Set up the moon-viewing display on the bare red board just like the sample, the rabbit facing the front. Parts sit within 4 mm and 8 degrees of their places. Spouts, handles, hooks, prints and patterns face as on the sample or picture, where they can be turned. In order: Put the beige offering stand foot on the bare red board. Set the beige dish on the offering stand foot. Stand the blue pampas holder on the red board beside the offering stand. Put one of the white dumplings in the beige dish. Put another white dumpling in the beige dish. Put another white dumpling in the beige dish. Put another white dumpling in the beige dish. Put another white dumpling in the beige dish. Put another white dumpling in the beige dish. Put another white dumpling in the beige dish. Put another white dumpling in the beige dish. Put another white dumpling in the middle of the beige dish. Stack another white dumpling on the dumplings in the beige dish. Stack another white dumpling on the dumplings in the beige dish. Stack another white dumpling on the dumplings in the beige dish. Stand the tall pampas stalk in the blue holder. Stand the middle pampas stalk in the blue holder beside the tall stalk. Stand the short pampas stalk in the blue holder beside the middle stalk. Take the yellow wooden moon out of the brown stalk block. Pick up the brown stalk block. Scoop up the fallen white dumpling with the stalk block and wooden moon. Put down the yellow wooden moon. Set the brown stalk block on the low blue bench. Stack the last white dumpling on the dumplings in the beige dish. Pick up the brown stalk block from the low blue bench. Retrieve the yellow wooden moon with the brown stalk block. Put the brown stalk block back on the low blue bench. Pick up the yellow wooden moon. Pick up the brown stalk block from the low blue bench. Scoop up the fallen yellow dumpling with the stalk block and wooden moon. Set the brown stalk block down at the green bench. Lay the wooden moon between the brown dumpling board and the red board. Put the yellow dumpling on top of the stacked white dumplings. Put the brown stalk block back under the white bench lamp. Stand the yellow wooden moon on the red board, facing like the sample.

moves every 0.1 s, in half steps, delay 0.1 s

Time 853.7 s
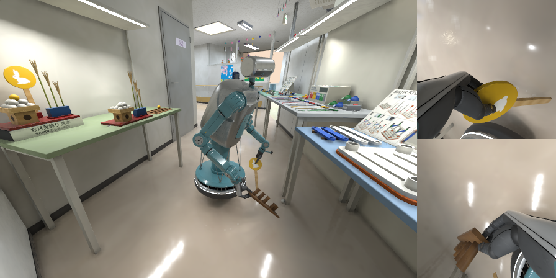C522 R571680451589541520462591482008t515537624i520561625m503560625e490590473 L618699581446565447499437423003t516465625i523447625m504446626e593601605

R498496502500476498500
R498496502501474496500 Lt504476490i496516493
R500496502501472496500
R500496502500470498500
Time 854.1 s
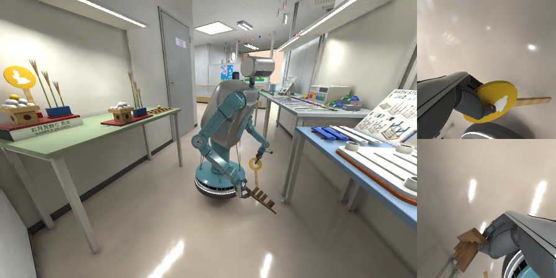C522 R570680451584541535466591476008t514537624i520561625m503560625e489589463 L618699581446565447499437423003t516464625i522446625m504446626e593601605

R498494502500470498500 Lt503476490i502514494
R498496502500472498500
R498496502502476498500
R500496502502478498500 Lt500477491i500517493m501506497
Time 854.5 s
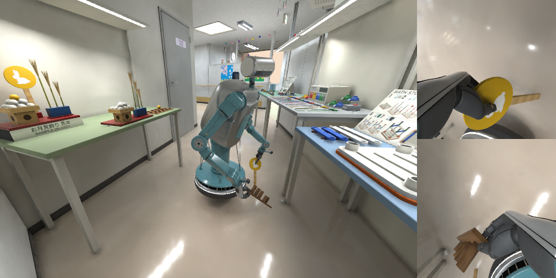C522 R570679452575541551472591468008t515537624i520561625m503560625e489588453 L618699581446565447499437423002t518463624i520445626m504447625e593601605

R500496502502484498500
R500498502502490498500
R500498500 Lt500476490i497517492
hold
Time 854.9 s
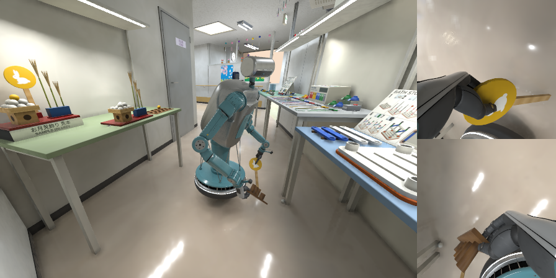C522 R569679453568541561475591466008t515537624i520561625m503560625e490587447 L618699581446565447499437423003t518464625i523446626m505446625e593601605

hold
hold
Lt500476490i499515493m500506496
R502498502
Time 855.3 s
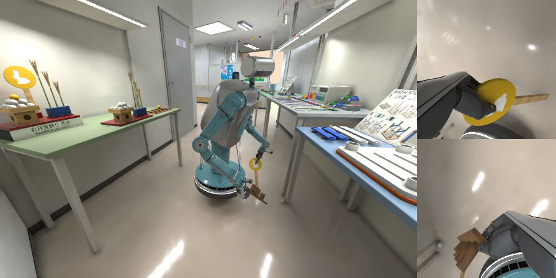C522 R569679453568541561475591466008t515537624i520561625m503560625e490587447 L618699581446565447499437423003t517464624i521446625m505446625e593601605

hold
hold
hold
R502500502
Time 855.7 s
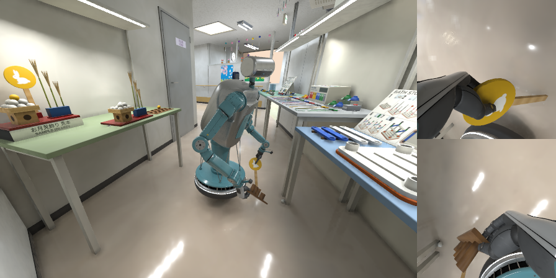C522 R569679453568541561475591466008t515537624i520561625m503560625e490587447 L618699581446565447499437423003t517464624i520445625m505446625e593601605

R511500506500498498500
R525498517500494500500
R545496529500488500500e525520495
R559494540500484500500e540524482
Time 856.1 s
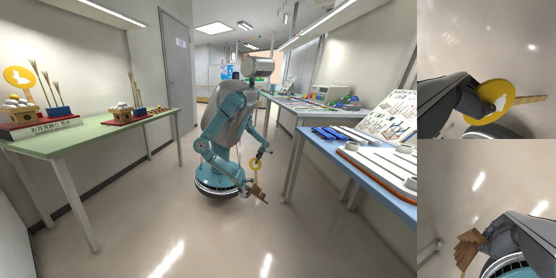C522 R573679456566542562476590465008t514537624i520561625m503560625e492589448 L618699581446565447499437423003t517464624i520445625m505446625e593601605

R567492544498480502500e551526471
R570490549498476502500e560524463
R566492548498472502500e568522455
R559492542497470504500e573518449 Lt499477490m500507497
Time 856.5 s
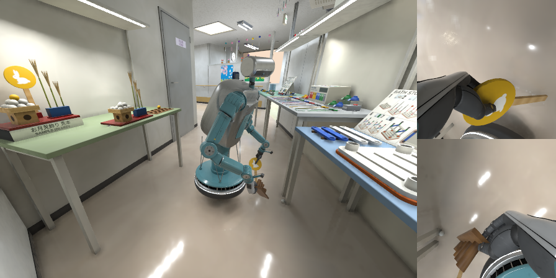C522 R587678466554545571480589459008t514537624i520561625m503560625e502594443 L618699581446565447499437423003t517464624i520445625m505446625e593601605

R550494535495470503500e576510446
R542496525496470501500e579502442
R532498513496470501500e577494442
R523502498495470503500e572486445
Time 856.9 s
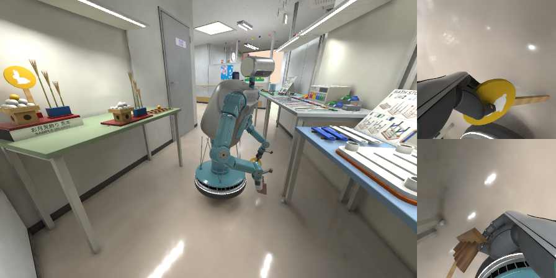C522 R596677473537549579488587451008t514538624i520561625m503560625e518597432 L618699581446565447499437423003t516463624i520445625m505445625e593601605

R515504487496472501500e568480448
R509506473498476502500e559476451
R505506466498480502500e547474456
R501504464498484502500e538476463
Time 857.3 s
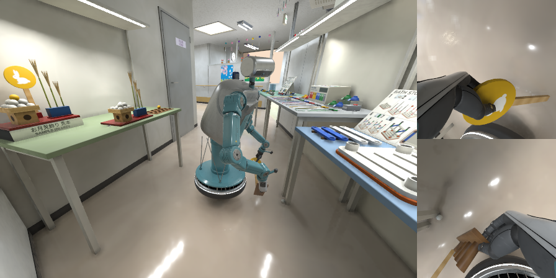C522 R598679470520553582496584446008t514538624i520561625m503560625e532593421 L618699581446565447499437423003t516463624i520445625m505445625e593601605

R500504467498488500500e530478471
R499504473500492500500e520484480
R499500484500496500500e513490488
R500498492
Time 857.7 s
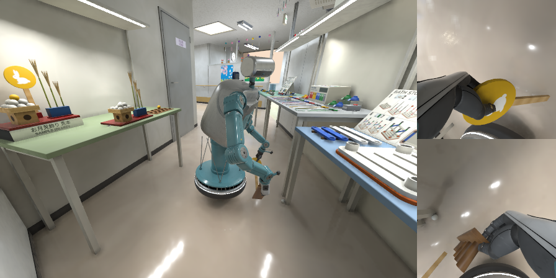C522 R598680463513555582500583444008t514538624i520561625m503560625e538588415 L618699581446565447499437423003t516463624i520445625m505445625e593601605

hold
hold
hold
Rt501528486i500483493 B501501500
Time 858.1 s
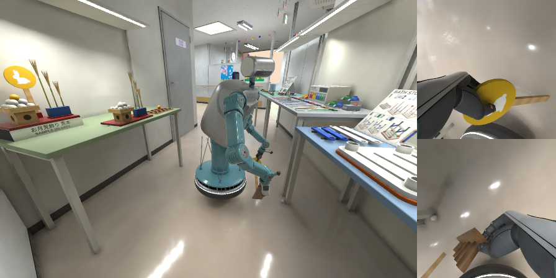C522 R598680463513556582500583444008t514538624i520561625m503560625e539588415 L618699581446565447499437423003t516463624i520445625m505445625e593601605

B507502500
B519503500
B533504500
B545506500
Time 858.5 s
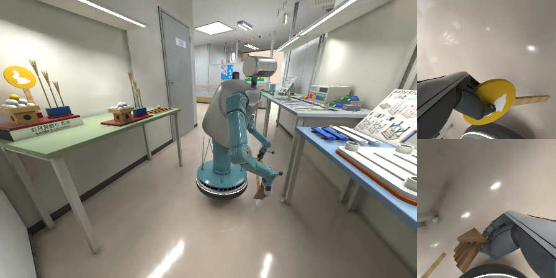C522 R603680461513556582500583444008t514537624i520560625m503560625e542588414 L623699580446566447499437423003t516463624i520445625m505445625e597601604

B554508500
B558509500
B557509500
B553508500
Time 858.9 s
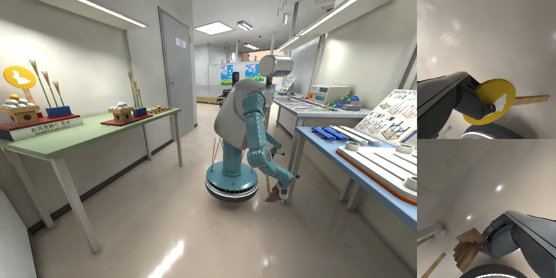C522 R626680453513556582500583444008t514537624i520560625m503560625e564588406 L646699572446565447499437423003t516463624i520445625m505445625e618601596

B544506500
B533504500
B519503500
hold
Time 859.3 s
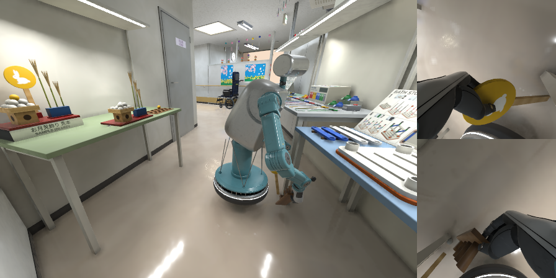C522 R643680447513556582500583444008t514537624i520560625m503560625e583588399 L663699566446565447500437423003t516463624i520445625m505445625e637601590

Lt498477490m500507497
hold
R500500500
hold
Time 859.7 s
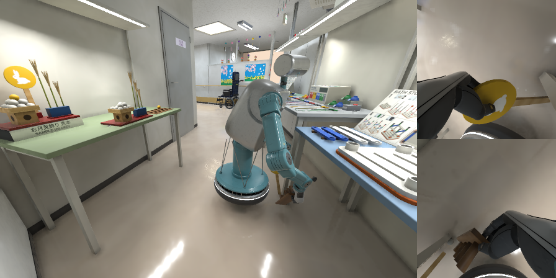C522 R643680447513556582500583444008t514537624i520560625m503560625e584588399 L663699566446565447499437423003t515463624i520445625m505445626e639601589

hold
R502502500 L502502498
R504506503 L505506497
R505512505502500500500 L507510493500500502500
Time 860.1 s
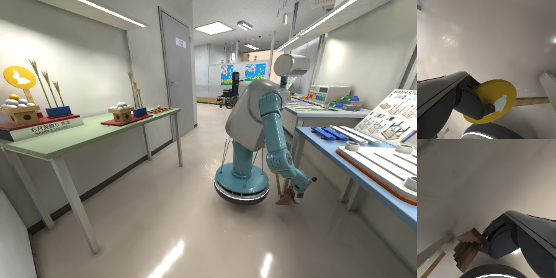C522 R644681447513556582500583444008t514537624i520560625m503560625e584588399 L663700566446565447499437423003t515463624i520445625m505445626e639601589

R507516507 L508512489
R509518508504500501500 L508514489499502504500
R509516508 L508514489
R509516508502500500500 L508514489
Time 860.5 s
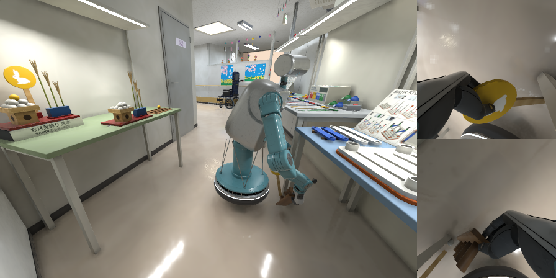C522 R645684449513555582499583445008t514537624i520560625m503560625e587590402 L665702564444564447500436423003t515463624i520445625m505445626e642602586

R507516507 L508514491500500502500
R507518507502500502500 L510514492
R507518507 L510514490500500502500
R507516507504500501500 L508516489500502502500
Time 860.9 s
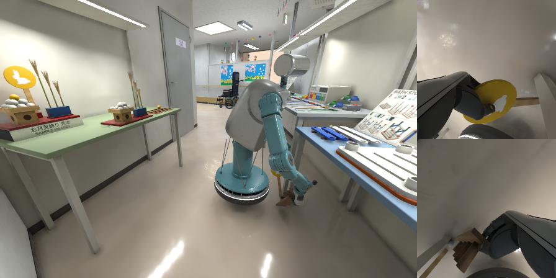C522 R647688450512555582498583445008t514537624i520560625m503560625e590592405 L667705562444563447501436423003t515463624i520445625m505445626e647603582

R507516507 L510516490500502502500
R509518508502500500500t502529487i500484494m501486494 L510514492500500502500
R509516508 L508512491500500502500
R507512505502500500500 L506510491500502502500t500477491m500508496
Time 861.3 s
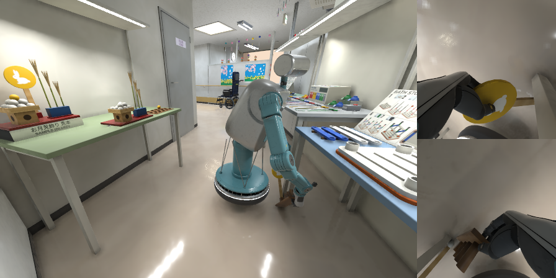C522 R648692452511555583497584445008t514537624i521560625m503560625e593594408 L669709560442562447502436423003t515463624i520445625m505445626e652604576

R504510503 L505508493
R502506502
L502502500
hold
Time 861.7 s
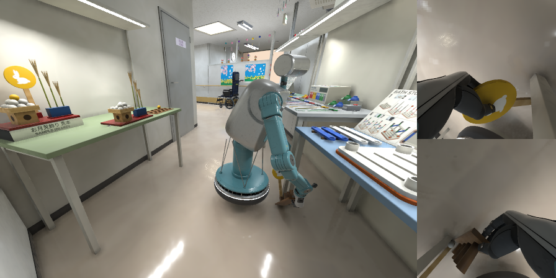C522 R649694453511554583497584446008t514537624i522560625m503560625e595596411 L669710558441561447502436423003t515463624i520445625m504445626e656604573

hold
L498500500500498502500
R498498502 L498502498500496502500
R497498504 L497502495499496504500
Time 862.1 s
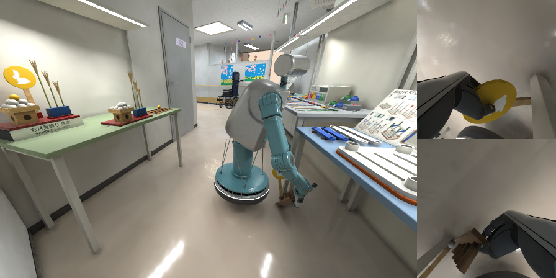C522 R649694453511554583497584446008t514537624i522560625m503560625e595596411 L669710558441561447503436424003t515463624i520445625m504445626e656604572

R499500506 L497502493501494504500
R498500508502502502500 L497504493501494504500
R498500508t503529486 L495504493499494504500
R499498506 L497502493
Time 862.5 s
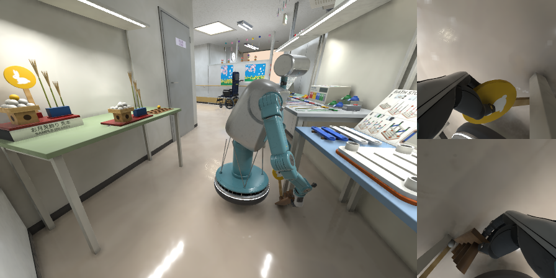C522 R649694454512554583496584446008t514537624i522560625m503560625e594596411 L669711557442559445508436424003t515463624i520445625m504445626e659604570

R499498504 L499500496
R499500504
L498500498
R501500504
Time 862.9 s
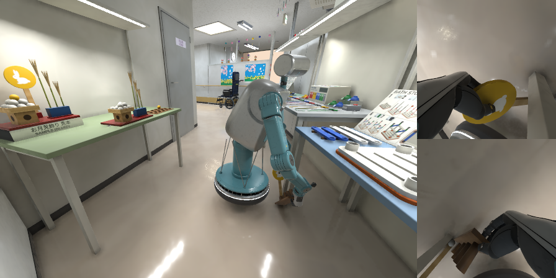C522 R649694455512554583496584446008t514537624i522560625m503560625e594596411 L668711556442559444509436424003t515463624i520445625m504445626e659604569

R501498504 L501500496
L501498496
R500500502
R500500502 L498500498
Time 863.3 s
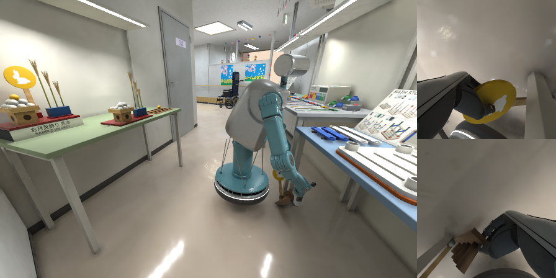C522 R649694455512554583496584446008t514537624i522560625m503560625e595596411 L668711555442559444509436424003t515464624i520445625m504445626e659604569

R501498504
R501498504 L501500496
hold
hold
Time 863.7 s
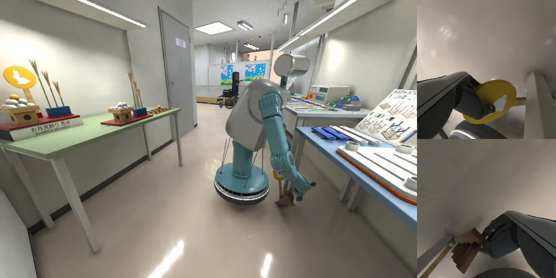C522 R649694456512554583496584446008t514537624i522560625m503560625e595596412 L668711555442559444509436424003t515464624i520445625m504445626e659604569

hold
R500500502 L500498500
hold
R499500504 L500496500
R501500504 L500494498
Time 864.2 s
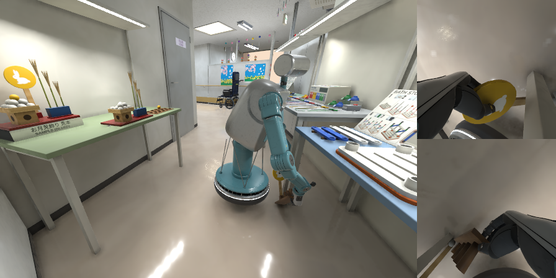C522 R649694456512554583496584446008t514537624i522560625m503560625e595596412 L668711555442559444509436424003t515464624i520445625m504445626e659605569

R501498506 L500494498t501477490i500515494
L498494500
R499500504500498498500 L500494500
R499500504t504529486m502486493 L500494498498500500500
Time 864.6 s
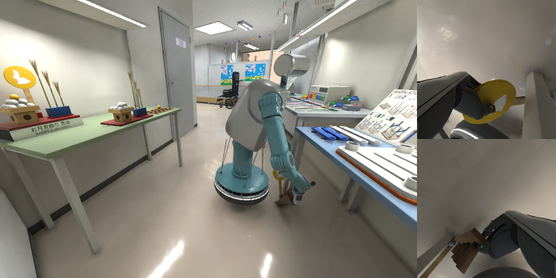C522 R649694457512554583496584446008t514537624i522560625m503560625e595597412 L668710555442559444509436424003t515463624i520445625m504445626e657605570

R501500506 L500494498
R501500506502500500500 L498494498
R501500506 L500494498
L500494498498502500500
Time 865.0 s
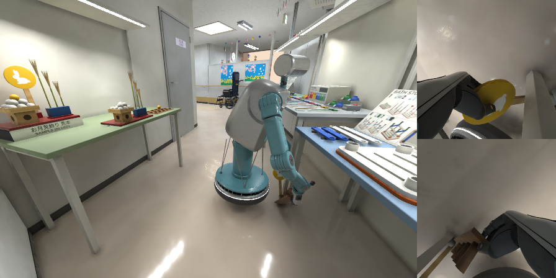C522 R649694458511554583497584446008t516537624i522560625m504560625e595597413 L668708554442559444509435424003t515463624i520445626m504445625e655605572

R499498504 L500494500
R499498504 L500496500
hold
R500500502502498500500
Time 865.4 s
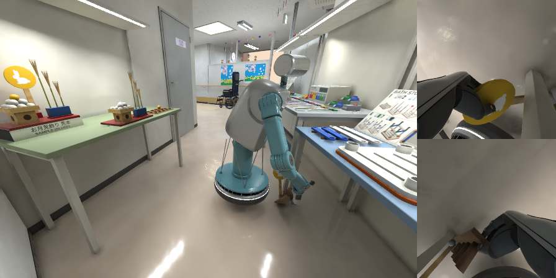C522 R649694459511554583497584446008t516537624i522560625m504560625e595597413 L668707554442558444508435424003t516463624i520445626m504445625e654605573

hold
hold
R502498500500500500500 L500498500
L500498498
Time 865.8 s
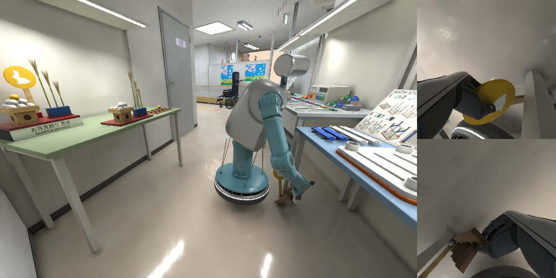C522 R649694459510554584497584446008t516537624i522560625m504560625e595597413 L668707554442558444508435424003t516463624i520445626m504445625e654605573

L498496498
L498496498498498500500
L500496500
L500496498498498498500
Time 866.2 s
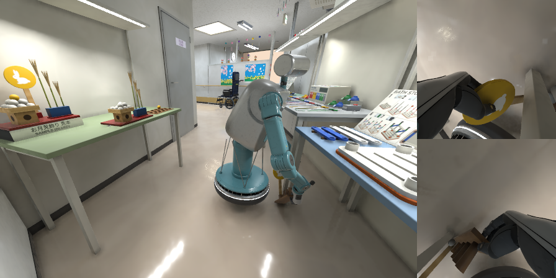C522 R649694459510554583497584446008t516537624i522560625m504560625e595597413 L668707554442558443508435425003t516463624i520445626m504445625e653605574

R500498502 L500496498
L500496498
R500500502502498500500 L500496500498500500500
L498496498
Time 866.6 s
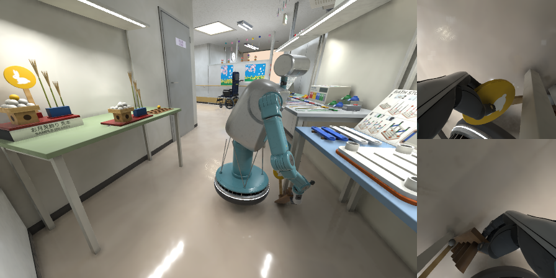C522 R649694459510554583497584446008t516537624i522560625m504560625e595597413 L668706553443559443508434425003t516463624i520445626m504445625e652605575

L500496498498498500500
L500496498498498500500
L500496500
R500498502500498498500 L498496498498500500500
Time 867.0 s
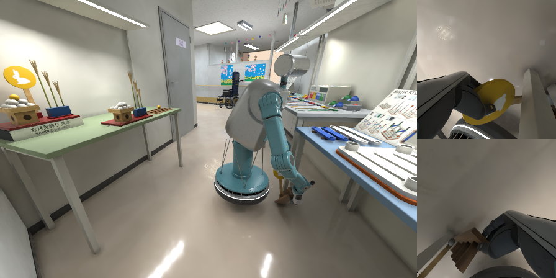C522 R649694459510554584497584446008t516537624i522560625m504560625e596597413 L668705553444558442508434426003t516463624i520445626m504445625e651605575

L498496498
R500498500 L498498500498498500500
R500498500 L500498500
hold
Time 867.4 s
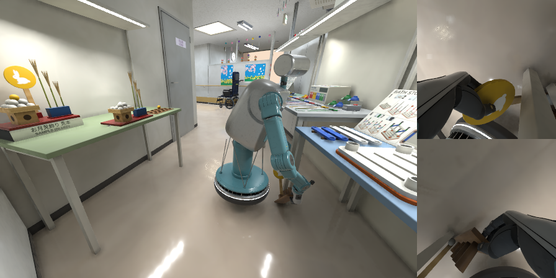C522 R649694459509554584498584446008t516537624i522560625m504559625e596597413 L668704553444558441509433426003t516463624i520445626m504445625e650605576

hold
hold
hold
hold
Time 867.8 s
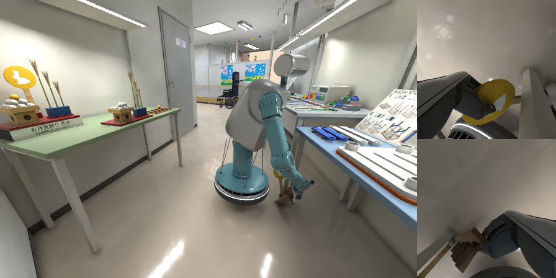C522 R649694459509554584498584446008t516537624i522560625m504559625e596597413 L668704553444558441509433426003t516463624i520445626m504445625e650605576

R498500500 Lt499477490m500507497
hold
hold
hold
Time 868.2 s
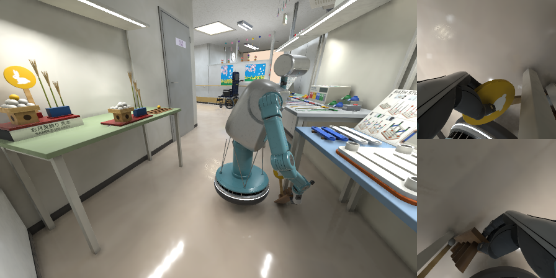C522 R649694459509554584498584446008t516537624i522560625m504559625e595597413 L668704553444558441509433426003t515463624i520445626m504445625e650605576

hold
R500498502 L500498500
R499498506 L502496502498502498500
R499498506 L502494502
